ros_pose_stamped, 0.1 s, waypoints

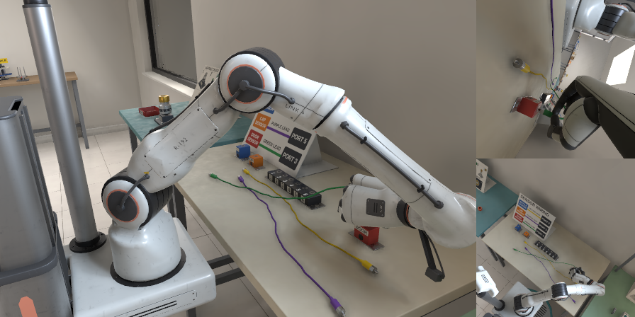R 569 -140 91, 64 69 -34, -74 67 -2, 0, tips 24 52 155, 27 72 157, 9 62 100, -14 58 88, -31 56 80. Base. Camera -37 -745 529, 38 85 -35, 90 -43 -4
pose: {position: {x: 0.5693, y: -0.1401, z: 0.0912}, orientation: {x: -0.337, y: 0.745, z: 0.226, w: 0.530}}
gripper: {position: 0.0000}
thumb: {thumb_x: 0.0238, thumb_y: 0.0516, thumb_z: 0.1551}
index: {index_x: 0.0268, index_y: 0.0718, index_z: 0.1570}
middle: {middle_x: 0.0094, middle_y: 0.0616, middle_z: 0.0997}
ring: {ring_x: -0.0138, ring_y: 0.0579, ring_z: 0.0884}
little: {little_x: -0.0305, little_y: 0.0559, little_z: 0.0801}
base: {forward: 0.0000, left: 0.0000, turn_left: 0.000}

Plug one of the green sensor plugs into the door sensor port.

pose: {position: {x: 0.5681, y: -0.1424, z: 0.0865}, orientation: {x: -0.340, y: 0.746, z: 0.225, w: 0.526}}
thumb: {thumb_x: 0.0243, thumb_y: 0.0565, thumb_z: 0.1531}
index: {index_x: 0.0278, index_y: 0.0662, index_z: 0.1538}
middle: {middle_x: 0.0088, middle_y: 0.0617, middle_z: 0.1001}
ring: {ring_x: -0.0139, ring_y: 0.0580, ring_z: 0.0888}
little: {little_x: -0.0300, little_y: 0.0560, little_z: 0.0806}
base: {forward: -0.0002, left: -0.0001, turn_left: -0.001}
